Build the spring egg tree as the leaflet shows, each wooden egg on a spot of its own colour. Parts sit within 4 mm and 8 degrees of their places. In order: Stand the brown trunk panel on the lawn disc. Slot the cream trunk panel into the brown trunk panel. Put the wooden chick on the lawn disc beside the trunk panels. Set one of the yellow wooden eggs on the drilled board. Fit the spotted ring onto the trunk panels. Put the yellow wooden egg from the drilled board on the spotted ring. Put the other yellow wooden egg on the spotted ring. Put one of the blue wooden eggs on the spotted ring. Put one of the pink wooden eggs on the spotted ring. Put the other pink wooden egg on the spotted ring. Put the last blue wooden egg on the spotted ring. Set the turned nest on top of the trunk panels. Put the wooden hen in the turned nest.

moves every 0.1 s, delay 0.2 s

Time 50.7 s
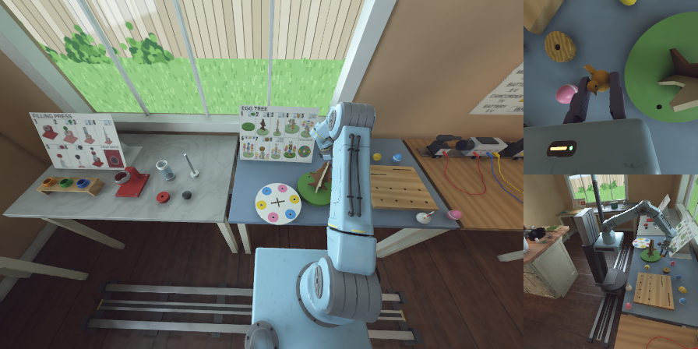C552 R593674392547583469443502418028e560575349 E502553

R544501477505502506500
R543501473505502506500
R540503471504503506500
R537504467504503507500
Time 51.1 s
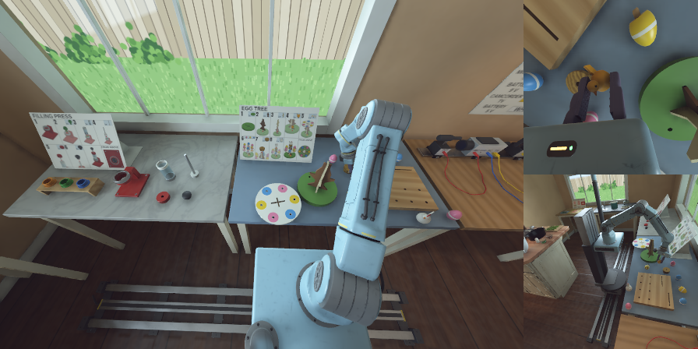C552 R613673383538589474440502420028e576570342 E502553

R533506463505502507500
R528507459505502506500
R522508459504503506500
R515510467502502505500
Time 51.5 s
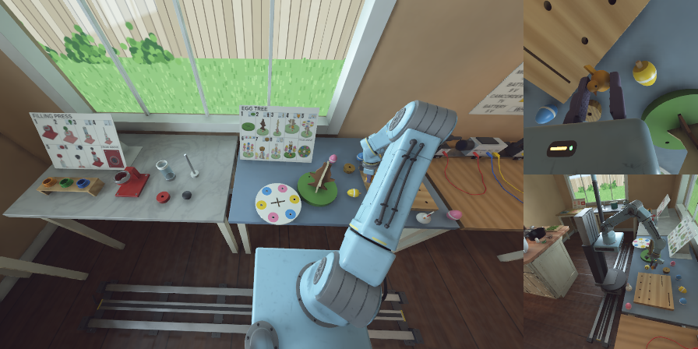C552 R629675369528594479437501423028e591566332 E502553

R510512478501501503500
R504508489
hold
hold
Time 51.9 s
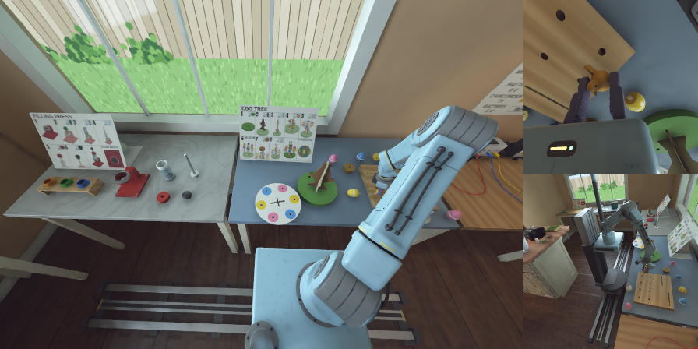C552 R637680354521596482435500424028e601565324 E502553

hold
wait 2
R500501500
hold
R500500500
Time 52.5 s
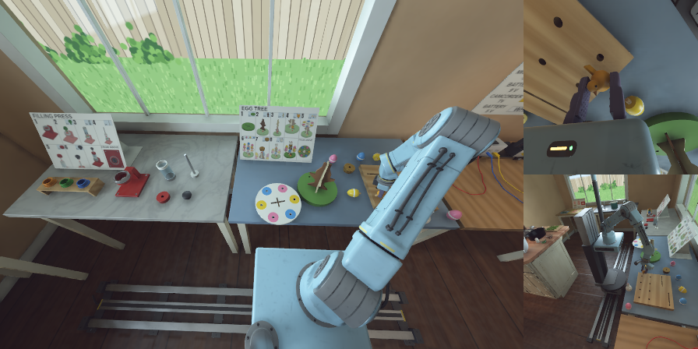C552 R637680353521596482434500424028e601565323 E502553

hold
R501500499
R506500495501499496500
R511501491501498492500
R511501491501498491500
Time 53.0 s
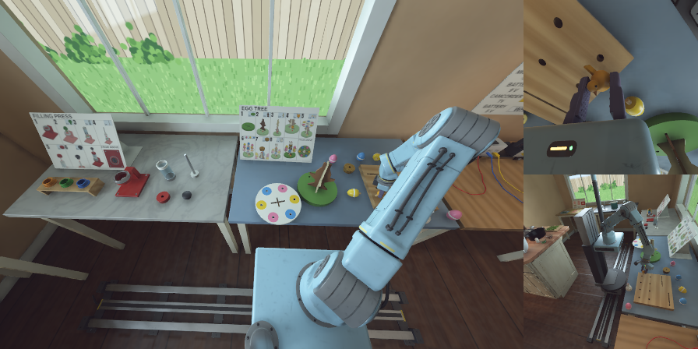C552 R638681353521596482435500424028e602565323 E502553

R509501493500499492500
R506501495500499495500e495500505
R502502498
R501504500
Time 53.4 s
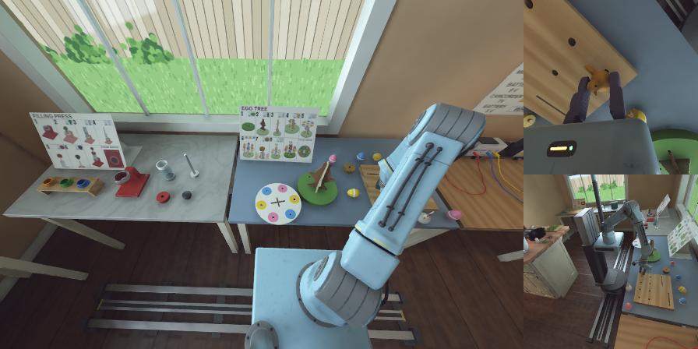C552 R642681349533593484437509423028e597564327 E502553

R499505501
R500505500
R500506499
R500506500
